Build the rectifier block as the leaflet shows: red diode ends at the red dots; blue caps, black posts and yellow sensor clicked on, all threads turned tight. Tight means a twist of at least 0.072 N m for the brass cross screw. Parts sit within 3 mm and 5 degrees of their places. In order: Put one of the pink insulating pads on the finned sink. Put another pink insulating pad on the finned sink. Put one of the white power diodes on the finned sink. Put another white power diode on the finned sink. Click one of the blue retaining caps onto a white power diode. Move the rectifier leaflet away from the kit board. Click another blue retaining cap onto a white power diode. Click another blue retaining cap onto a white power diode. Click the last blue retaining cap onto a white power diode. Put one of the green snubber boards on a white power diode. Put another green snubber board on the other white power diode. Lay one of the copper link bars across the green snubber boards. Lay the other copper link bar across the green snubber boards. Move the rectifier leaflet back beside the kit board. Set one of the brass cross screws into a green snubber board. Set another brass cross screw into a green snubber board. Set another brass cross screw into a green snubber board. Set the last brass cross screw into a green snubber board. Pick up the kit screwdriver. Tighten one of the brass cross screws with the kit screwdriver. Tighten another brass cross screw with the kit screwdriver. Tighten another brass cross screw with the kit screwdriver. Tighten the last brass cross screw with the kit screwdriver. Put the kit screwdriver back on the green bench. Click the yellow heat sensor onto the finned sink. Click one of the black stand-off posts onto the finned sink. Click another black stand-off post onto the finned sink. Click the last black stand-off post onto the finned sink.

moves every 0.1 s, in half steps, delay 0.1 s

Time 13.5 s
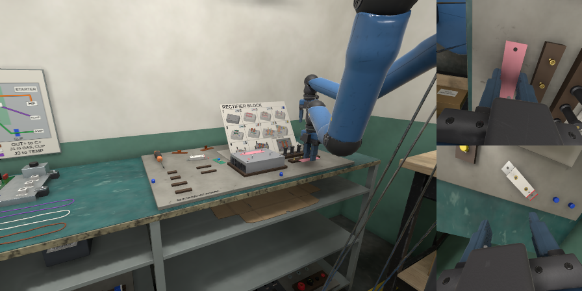C517 R632559565500600500420500560060e663514493 L607588488500600500459500591027e595545410

R500466500e500464500 L502466499e500464500
R502454499e500456500 L500456500e500456500
R501454497e500458500 L499454498e500458500
R499460498e500458500 L499458498e500460500
R500472500e500468500 L500474500e499468498
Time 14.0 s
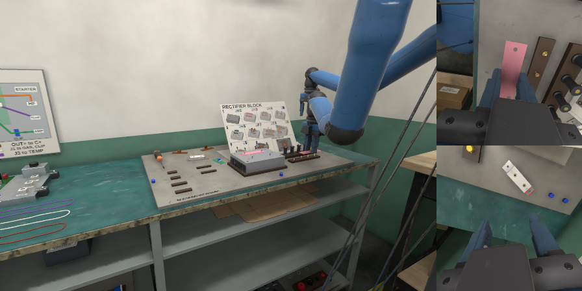C517 R632549565500600500420500560060e663505493 L607577488500600500459500591027e595536411

L500490500
R500500500
hold
hold
hold
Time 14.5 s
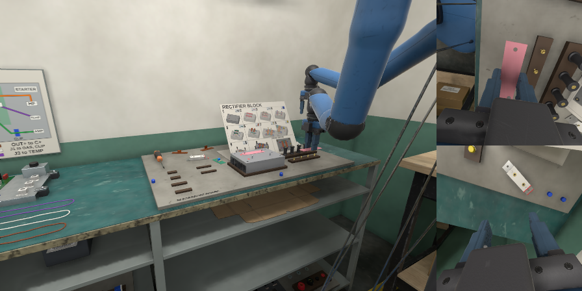C517 R632547566500600500420500560060e663501493 L607575488499600500459500591027e595532410

L472496493
L442494485
L413490479
L391488476500498500500
L381488472
